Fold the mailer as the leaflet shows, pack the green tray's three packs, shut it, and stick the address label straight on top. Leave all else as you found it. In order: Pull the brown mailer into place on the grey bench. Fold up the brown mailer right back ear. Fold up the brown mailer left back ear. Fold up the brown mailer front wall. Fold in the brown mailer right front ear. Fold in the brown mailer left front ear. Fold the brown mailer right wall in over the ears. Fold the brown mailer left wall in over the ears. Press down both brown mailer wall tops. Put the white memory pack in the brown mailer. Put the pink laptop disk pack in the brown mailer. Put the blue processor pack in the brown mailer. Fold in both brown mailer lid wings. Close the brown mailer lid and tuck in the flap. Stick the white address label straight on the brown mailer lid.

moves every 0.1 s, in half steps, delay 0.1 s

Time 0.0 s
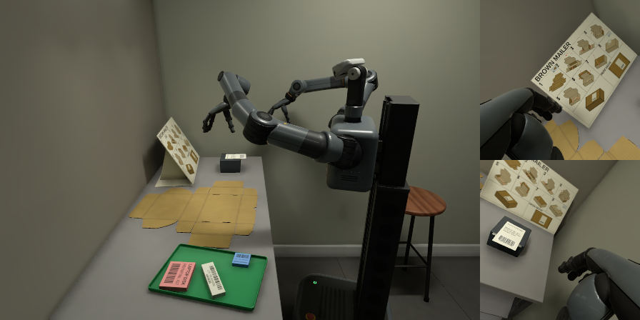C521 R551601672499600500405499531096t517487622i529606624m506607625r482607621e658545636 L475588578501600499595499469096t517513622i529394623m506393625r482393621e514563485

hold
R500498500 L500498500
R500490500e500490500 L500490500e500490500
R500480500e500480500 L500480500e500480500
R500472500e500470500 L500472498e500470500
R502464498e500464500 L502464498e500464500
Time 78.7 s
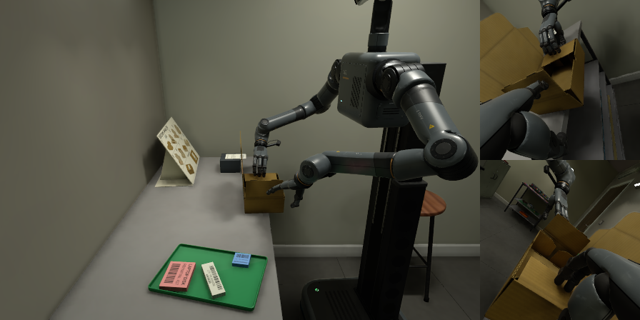C521 R523644580494594466487466407052t517512624i527581625m506582624r484581621e602573646 L545639494498600504550504414083t520451618i534354591m506348601r478356597e620565415

L469520548520530506500
L478518540515520505500i499508509
L490508521509508502500i500502502m500500501
L495504507i500499499m500501503
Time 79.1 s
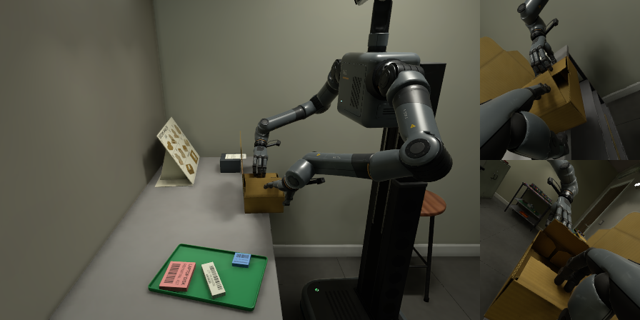C521 R523644580494594466487466407052t517512624i527581625m506581624r484581621e602573646 L539642503496599515530516406080t520451618i533359599m506349603r478356597e607566417

Li500496496m500502504
Lm500500501
Rm500495502 Lm500497496
Lt499507502i499504504m500502502r501508508
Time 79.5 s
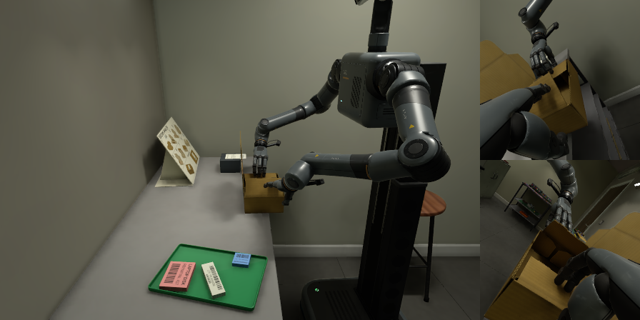C521 R523644580494594466487466407052t517512624i527581625m506581624r484581621e602573646 L539642504495598517530518406081t520451618i533357597m506349605r478356597e607566417

L490498512504502501500t497537506i495542527m500547521r504544524
L484490528513506503500i495549527m500556521r505548523
L476486542522508505500t498531503i495546519m500549514
L472486551528510506500t499513500i497526505r502517502
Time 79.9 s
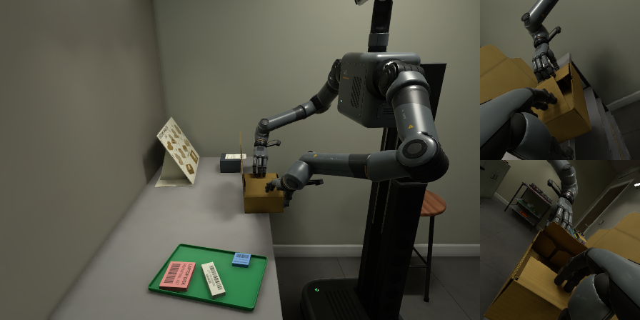C521 R523644580494594466487466407052t517512624i527581625m506581625r484581621e602573646 L538640507494597523528523407073t517477624i530389620m506384623r482391619e606567418

L472492549532512507500t500503500i499514501m500509500r501512500
L475496544535512509500i500503500m500510501r501512500
L479508537534508507500t500502500i500502500m500511501r501511500
L482522531530506506500t500499500m500505500r500505500
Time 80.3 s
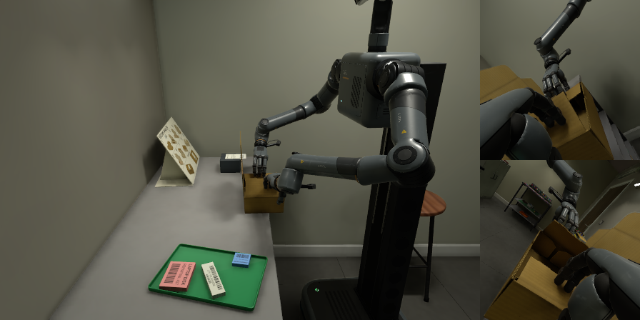C521 R523644580494594466487466407052t517512624i527581625m506581625r484581621e602573646 L533637517491589545518545413056t517488624i527421625m506410625r484412621e603573423

L486528532508504500500t500499500i500498500m500505500r500503500
L487528536481502496500i500499500m500500499
L490524531466502493500t501494499i500503499m500502499
L493520522461502492500t500500499i500499500m500502500
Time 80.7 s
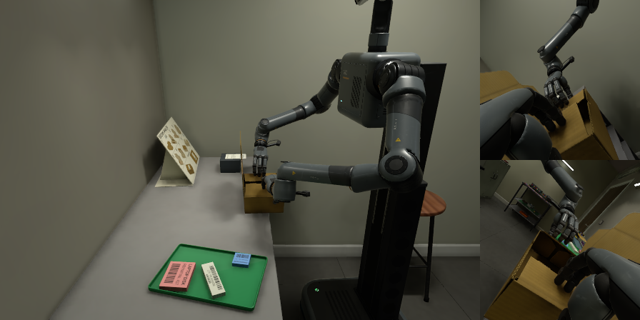C521 R523644580494594466487466407052t517512624i527581625m506581625r484581621e602573646 L531641524492586551515551416052t517488624i527420625m506417625r484418621e600579430

Rm500495501 L495516515461502492500t500501500i500498500
L494512510462504494500i500496500
L495510505472504496500i500498500
hold
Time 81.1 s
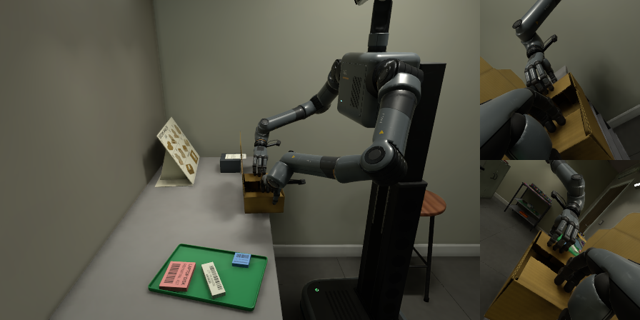C521 R523644580494594466487466407052t517512624i527581625m506581625r484581621e602573646 L531645526497597526514526404051t517487624i527419625m506419624r484419621e589574430

L496504501
Li500501500
hold
hold
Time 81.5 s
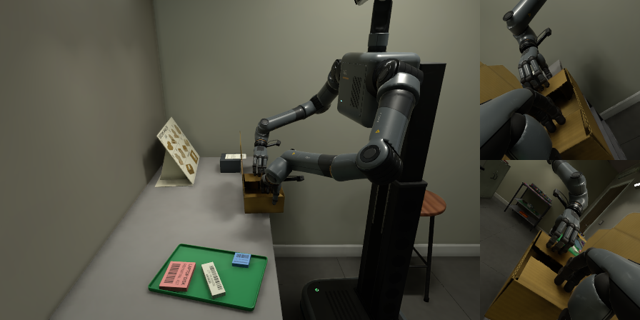C521 R523644580494594466487466407052t517512624i527581625m506582625r484581621e602573646 L531645526498598521513521403052t517488624i527418625m506419625r484419621e587574430

hold
L494514499494504499500t500499500i500501500r500501500
L493526497487506499500t500495500i500505500r500505500
L493530497483504498500
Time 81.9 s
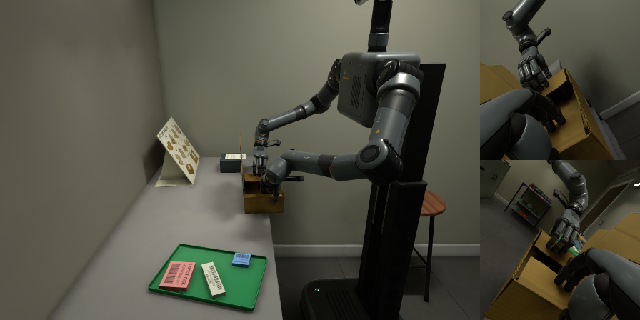C521 R523644580494594466487466407052t517512624i527581625m506582625r484581621e602573646 L531646526498598519513520403052t517488624i527419624m506419625r484419621e587574431

L495530497481502496500t500495500i500505500r500505500
L495526497481500496500t500496500i500499500r500501500
Rm500494501 L497526497481500498500t500496500r500499500
L497526497483500498500t500496500r500499500
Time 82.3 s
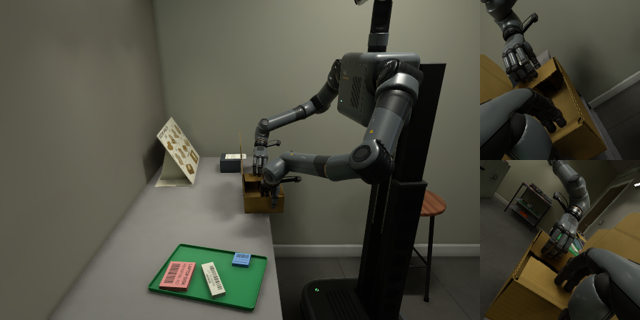C521 R523644580494594466487466407052t517512624i527581625m506582625r484581621e602573646 L530651525500600507511507401044t517482624i526424624m506419625r485423621e584575434

L495524497485500497500t500496500
L495516495494500499500t500496500
L495506495504500501500t500496500
L497504495512500499500t500496500
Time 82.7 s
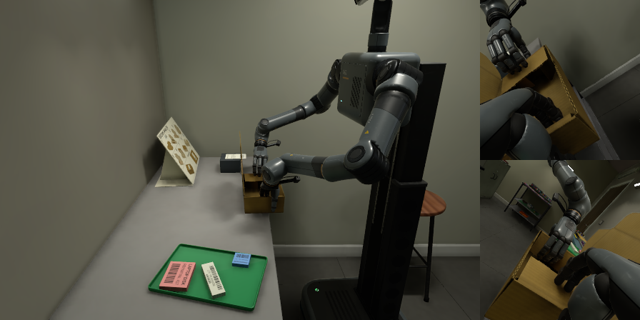C521 R523644580494594466487466407052t517512624i527581625m506582625r484581621e602573646 L530655524501600498510498401041t517478624i526421624m506419625r485421621e582576436

L497504497514500499500t500496500r500501500
R499518506 L497504495512500499500t500496500r500501500
R500514508 L497502495513500501500t500496500r500501500
R500508508 L497502497513498501500r500501500
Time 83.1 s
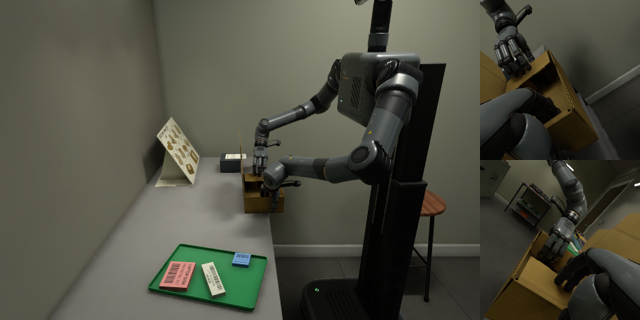C521 R523644580494594466487466407052t517512624i527581625m506582625r484581621e602573646 L530656524500600507510507401036t517473624i526421625m506419625r484420621e584576435

R499504506505502497500m500493500 L497500497513498501500t500497500r500501500
R498504498492504500500 L499500494513500501500t500496499i500503500m500502500
R494504491480504502500 L499502494513500501500t501484495i499510499m500506499r500503499
R493506487494502499500 L499502496513500501500t503473489i499517497m500510498r500505499
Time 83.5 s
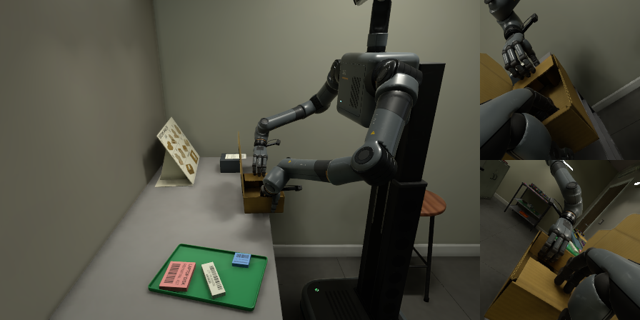C521 R523643580495593464486464408050t517512624i527581625m506578625r484581621e602573646 L530656523499599516510516402034t517470624i526421625m506419625r484419621e586576433

R497508486516500497500m500500499 L500500498513500501500t504471487i499518496m500510497r500506499
R499512488530496496500m500502500 Lt503475489i499517496m500510498r500505500
R502512491534496495500m500503500
R501508496522498497500m500504500 Li499517496
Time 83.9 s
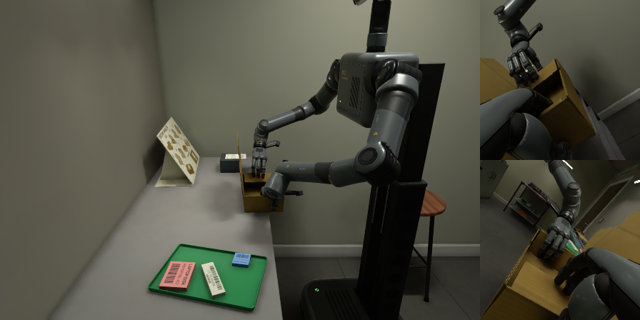C521 R522645578496595470487470406050t517512624i527581625m506576624r484581621e600573645 L530656522498597523510524403021t517462621i526426624m506424624r485422621e588576432

R500504500m500504500 L500498500r500505499
R500502502502500500500t500501500m500504500 Lt504476489
hold
Rm500502501
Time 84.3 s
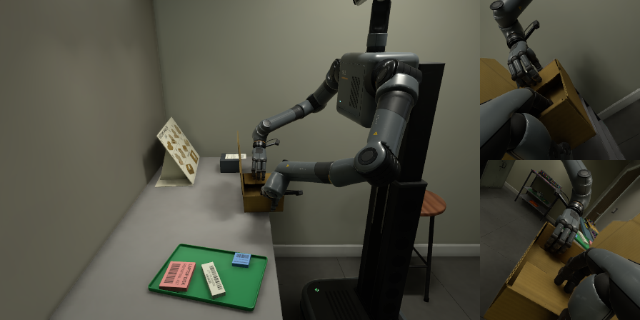C521 R522646578498598479487479403052t517512624i527581625m506580624r484581621e598571646 L530656523498597523510523403020t517463622i526427624m506425624r485423621e588576432

hold
hold
hold
L504496501
L507496503
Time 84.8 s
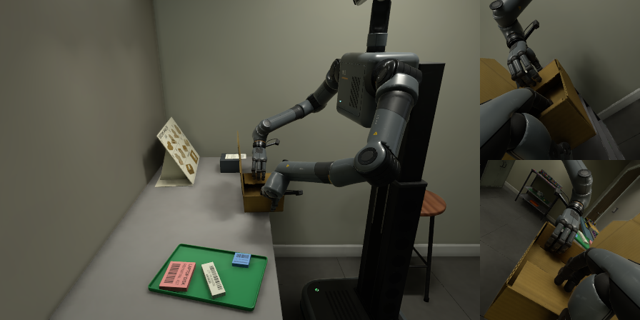C521 R522646578498598480487479403052t517512624i527581625m506582625r484581621e598571646 L530656523498597523510523403020t517463622i526427624m506425624r485423621e588576432

L504498501
Rm500499500
Lt504477490
hold
R498506502502496500500i500495500m500495500r500495500 L500500500502500500500
R498516509508492498500 L500500500504500501500
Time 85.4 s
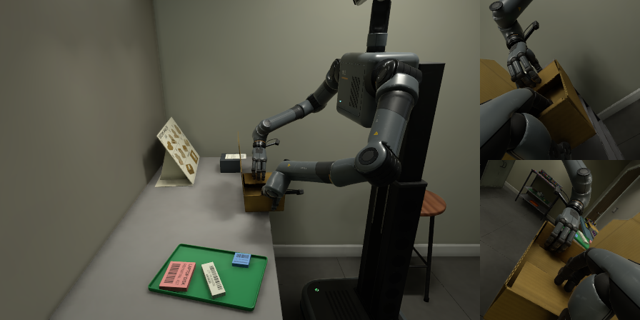C521 R522646578498598480488480403052t517512624i527581625m506582625r484581621e598571646 L531655523498597523510523403020t517462622i526427624m506425624r485424621e588576432

R496524511512492499500i500495500m500495500 L500500500506500501500
R498528509516496499500i500495500m500499500r500495500
R499528506518498498500t500507499i500497499m500498499e481496498 L502500500506500501500t503477490i499518495m500509497r500505499
R501526504518500498500r500499500 L502500502
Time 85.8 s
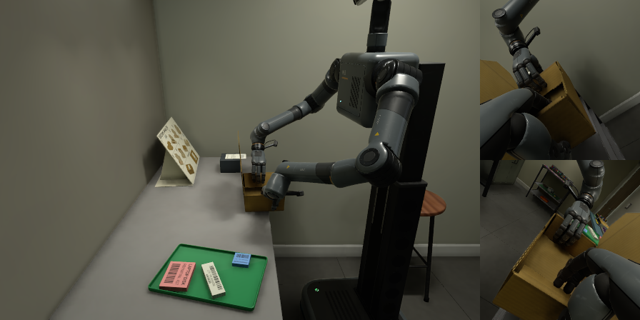C521 R522650580500599488492488401047t517513624i526575625m506579625r485575621e595572645 L531655523498596526510526404017t517461621i526428624m506426624r485424621e589576432

R501524504518502498500t500508499i500497499m500497499r500499500 L500500502506500501500
R501522504518502498500t500505500i500497500m500497500
R501518506512502499500r500499500 L498500500504500501500
R501510504500502502500t500503500i500497500m500498500 L500500500506500501500t502480492m500508498r500505499
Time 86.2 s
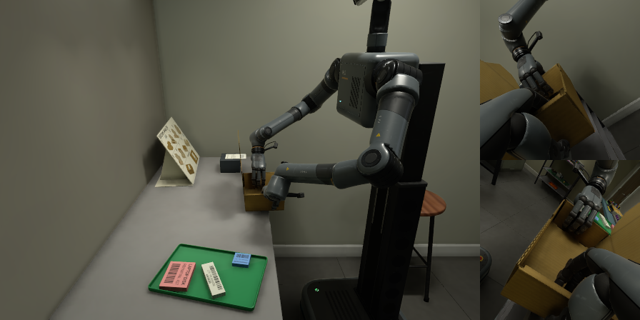C521 R522655581501600501491501400036t517521623i526572624m506576624r485574621e592572644 L531655523498595530510530405014t518459621i526430624m506428624r485425620e590577432

R501502504492502502500t500503500i500497500m500497500 L500500500506500501500
R501500506488500501500t500503500i500496500 L500500500506500501500
R501500506488500501500t500503500m500497500 L500500500506500501500
R501502506488502501500t500504500i500495500m500497500 L500500498506502501500
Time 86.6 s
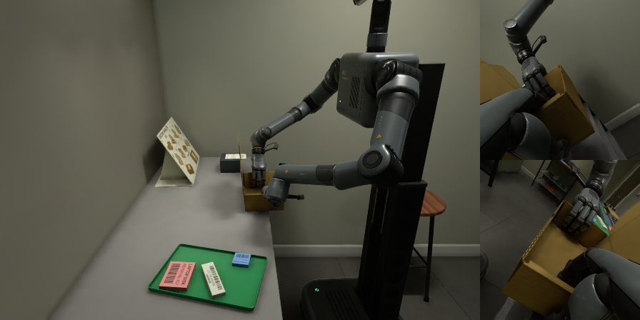C521 R522656582500600495491495401031t517524623i526570624m506574624r485574621e593572644 L531656523498594533510533406012t517459621i526431624m506429624r485426620e590578432

R501502504488502501500t500506499i500494499m500497499r500499500 L500498498506502501500
R501500504488502503500t501507499i499493499m500496500 L500498500506500501500
R501500506488502503500t501507499i499493499m500496500r500499500 L500498500506500501500
R503502505486500501500t501508499r500499500
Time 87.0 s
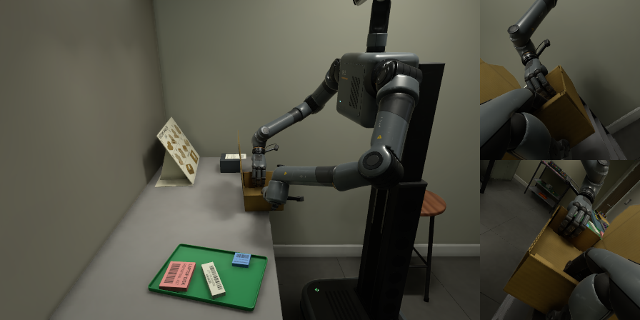C521 R522656582499599487489486402026t517527623i525568624m506571624r485573621e595573644 L531656523498593535509536407012t517459621i526431624m506429624r485427620e591579433

R501502504486500501500t501509498i499491498m500495499 L500498500504502501500
R501502504488502501500t501510497i499490497m500494498r500498500
R503502503490502500500t501511497i499489497m500493498
R503502503492500502500t501511497i499489497 L500496500504502501500
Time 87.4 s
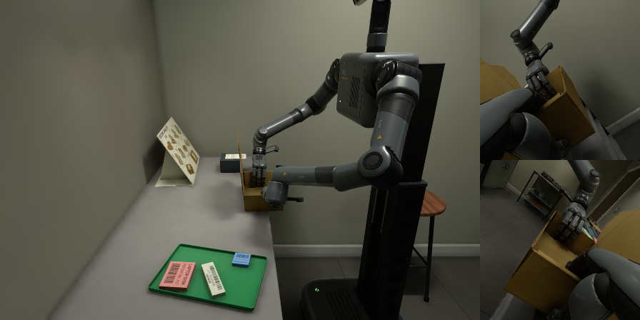C521 R523656583498597477488477403023t517529622i525567625m506570625r485572621e597574644 L530656523498593536508536407012t517459622i526431624m506429624r485427620e591579433

R503502503494500501500t501512497i499488497m500493498r500498500
R500502502494502499500
R500502502494502499500t502514496i499487496r500497499 L500498498
R500502502494500501500
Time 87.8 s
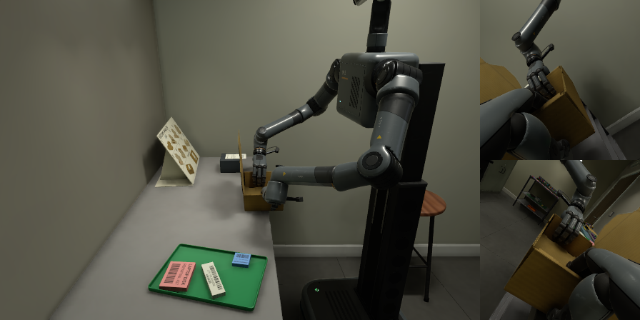C521 R523656583497596473488472405022t517529622i525567625m506570625r485572621e598575643 L530656523498593536508536407012t517459622i526432623m506429624r485427620e591579433

R501502504494500501500t502515496i499486496m500492497
R501502504494500501500t502516496i499485496
R501502504494500501500t502517495i499485495m500491497
R499500504494500501500
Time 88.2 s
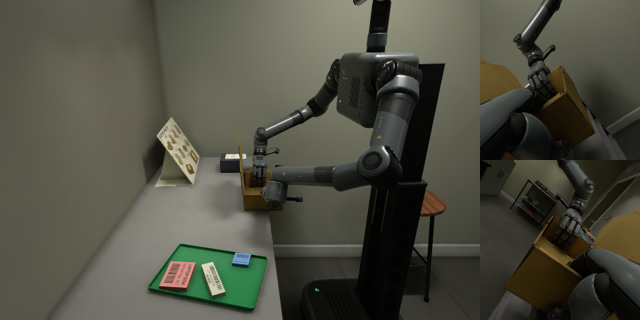C521 R523656583496595469489469406021t517531622i525567625m506570625r485572621e599576642 L530656523498593536507536407012t517459622i525432623m506429624r485427620e591579434

R498500502494500501500t502518494i499483494m500490496 L502498500
R500502502494500501500
R500502502494502499500t502519494i499482494r500496499
R500500502494502499500
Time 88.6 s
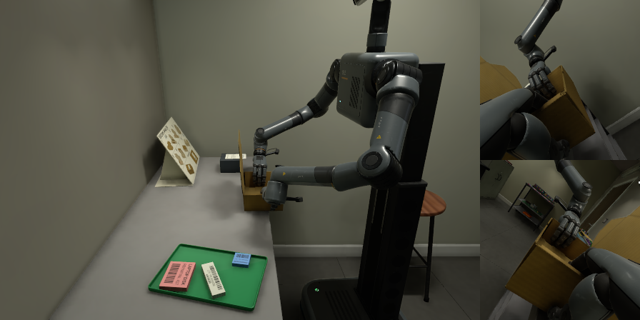C521 R523657584496594466489465407018t517532622i525566625m506568624r485572621e599577642 L530656523498593536507536407012t517459622i525432623m506430624r485427620e591579433

R500500502494500501500t503519493i499483494m500491496
Rt503521492i498481493m500489496r500496500
hold
Rt503522492i498481493r500496499
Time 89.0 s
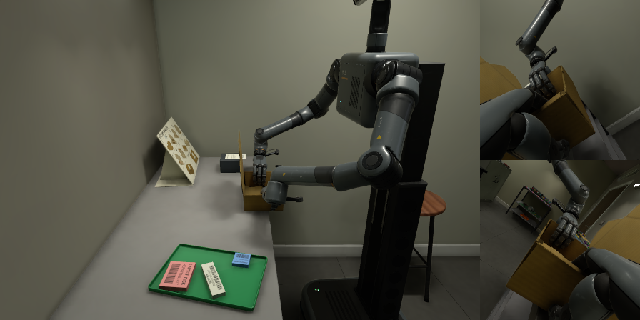C521 R523656584496593463489463408014t517534621i525563624m506566624r485570621e599578641 L530656523498593536508536407012t517459622i525432623m506430624r485427620e591579433

Rr500495499
hold
hold
L503496503
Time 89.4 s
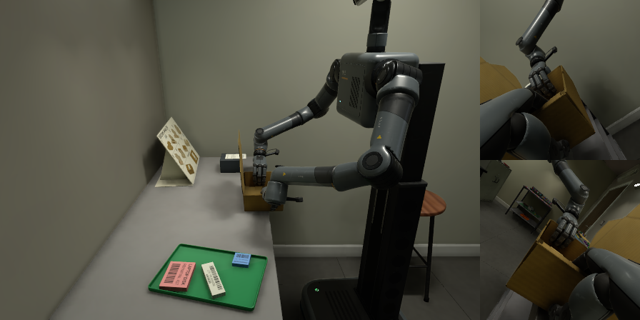C521 R523656584496593463488463408012t517534621i525561624m506564624r486568620e599578641 L530656523498593536508536407012t517459622i525432623m506430624r485427620e591579433

hold
hold
L500496502t503481492r499504499
hold
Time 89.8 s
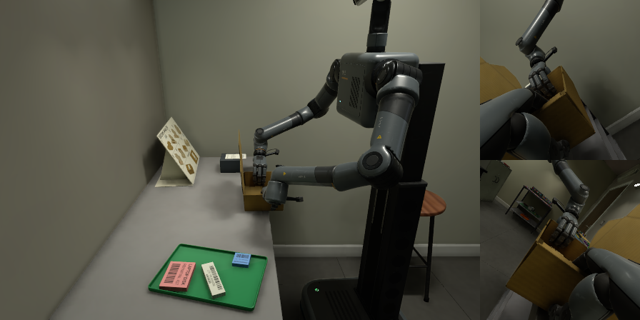C521 R523656584496593463488463408011t517534621i525561624m506564623r486567620e599577641 L530656523498593536508536407011t517459622i525432623m506430624r485428620e591579433

R500500498502500500500 L500498502502502500500
R499500496514500499500 L500498502488502501500
R497500495527500500500 L501498504474500502500
R497498495535500501500 L501498504466500501500t502479491i499514496m500507498r499503500
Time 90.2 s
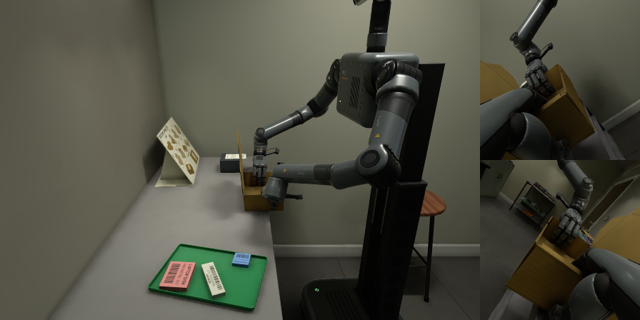C521 R523657584496595470488470405011t517534622i525560624m506563623r486567620e599577642 L530656523498596529507529404011t517459622i525433623m506431623r485429620e589578433

R499498496533500501500t503525490i499483494m500491497e482470520 L501498504467500501500i499514496r499503500
R498498500513500501500 L500498500490500500500i499514496r499503500
R499500504490500500500 L499500496513500501500t503478490i499514496r499503499
R501500506478500501500t503527489r500498500 L501502494523500501500r499503499
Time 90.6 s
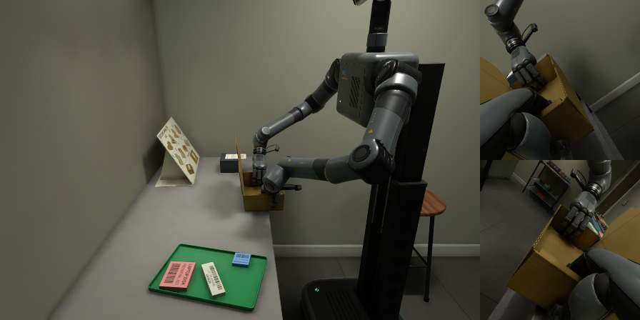C521 R522657584497599485489485402010t517534622i525559624m506562623r486565620e596572645 L530655524498599515507515401010t517459622i525434623m506432623r485430620e584574433

R501500506474500502500 L501502494527500500500
R501500504473500500500 L501500496526500498500
R500500502475500499500t503526489i499484494m500492497r500497499 L500498500524500499500
R500502500484500501500 L500498502516500500500
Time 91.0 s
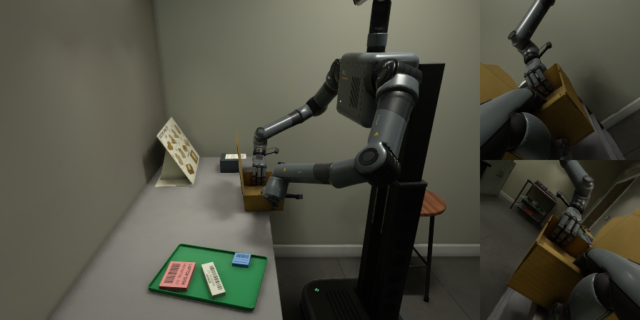C521 R523656584496594467489467406006t517536622i524557623m506561623r486565620e598575643 L530656523498595532507532406007t517458622i525435623m506434623r485431619e588576432

hold
Le500500502
R502498500496500499500 Lt504476490i500511497r499502500
hold
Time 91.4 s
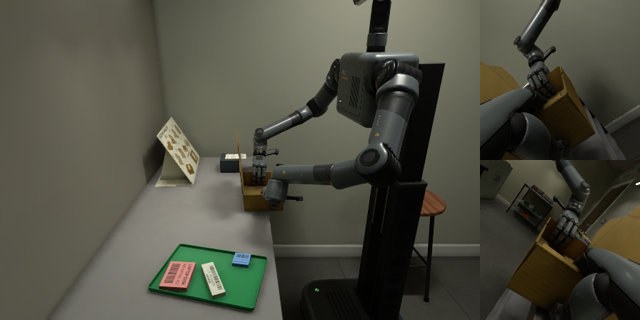C521 R523657584495594465488465407005t516536622i524556623m506559623r486564620e598576642 L530656523498594534507534406008t516459622i525436622m506434623r485432619e589577432

hold
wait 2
R502500500
R506498499 Lt504476489i500512497r499502499
Li500512497r499502499
